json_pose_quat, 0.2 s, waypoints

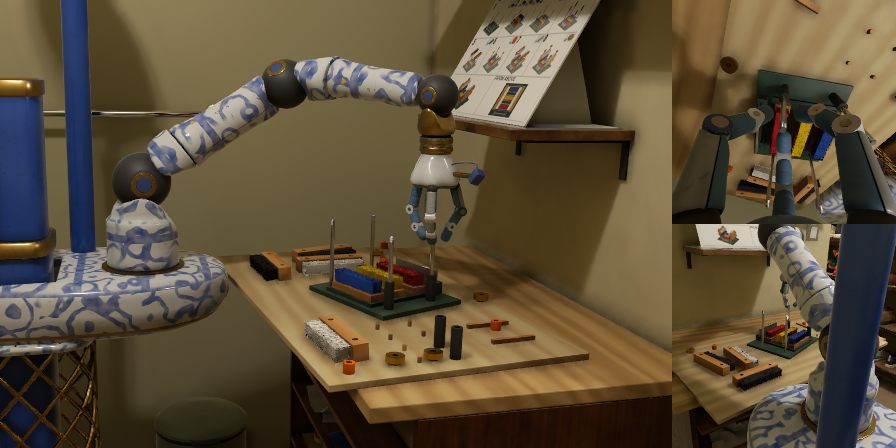R 570 -251 150, 2 0 -100, -100 -1 -2, 27, tips 0 -22 147, 18 11 146, -19 11 146. Base. Camera 25 -1562 445, 26 95 -20, 97 -26 3
{"arm": {"position": [0.570, -0.251, 0.150], "rotation": [0.007, -0.710, 0.704, -0.009], "gripper": 0.027, "thumb": [0.000, -0.022, 0.147], "index": [0.018, 0.011, 0.146], "middle": [-0.019, 0.011, 0.146]}, "base": [0.000, 0.000, 0.000]}

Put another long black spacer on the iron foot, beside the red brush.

{"arm": {"position": [0.568, -0.256, 0.185], "rotation": [0.008, -0.710, 0.704, -0.007], "gripper": 0.028, "index": [0.019, 0.011, 0.147]}, "base": [0.000, 0.001, 0.000]}
